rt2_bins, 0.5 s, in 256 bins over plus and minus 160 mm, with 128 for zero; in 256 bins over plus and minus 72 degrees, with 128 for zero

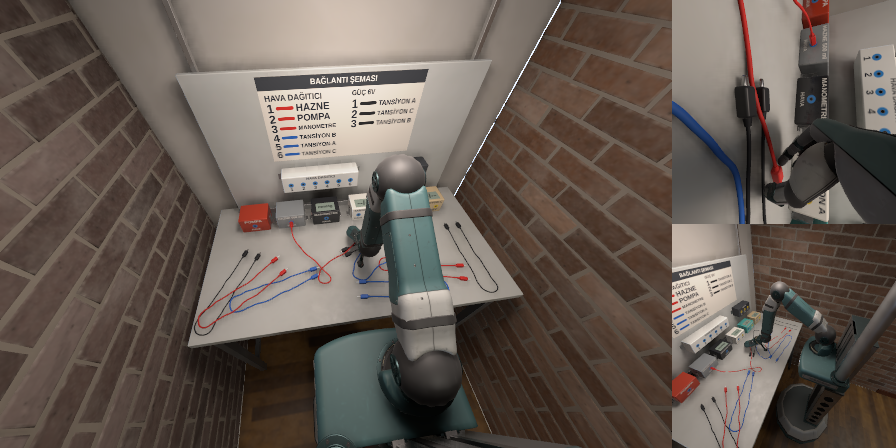R 597 -17 15, 43 -49 -76, 76 65 1, 18, tips 15 22 125, 15 66 126, 7 44 75. Base. Head -7 50. Camera 16 164 811, 64 -8 -77, -12 -99 0

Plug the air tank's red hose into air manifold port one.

0 128 128 128 128 128 128 248 128 134 128 129 120 128 128 128 128 128 128 128 128 128
